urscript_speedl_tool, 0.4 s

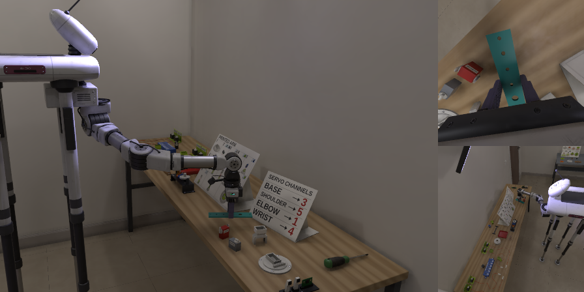R 68 677 1414, 0 100 -1, -5 1 100, 39. Base. Camera 741, 1 27 96, 100 -3 0

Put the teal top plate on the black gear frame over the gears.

speedl(in_tool([0.000, 0.000, -0.016, 0.00, 0.00, 0.00]), a=5)
rq_move(187)
set_base([0.000, 0.000, 0.000])
